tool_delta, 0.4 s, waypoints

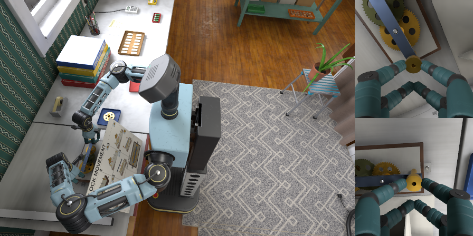R -402 1071 503, -1 100 0, 13 0 99, 19, tips 18 -17 130, 19 18 131, -19 6 127, -19 -6 127. L -447 1072 286, 1 100 1, 83 0 -56, 18, tips 18 16 131, 19 -18 131, -19 -6 127, -19 6 127. Base. Camera 1166, 6 85 53, 100 -7 0

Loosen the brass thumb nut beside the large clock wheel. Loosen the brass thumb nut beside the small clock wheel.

R511516500500500369486t500512495i500479491m500493496r500507497 L511517500501499370486t500488495i499519492m500506497r500493497 B500500500
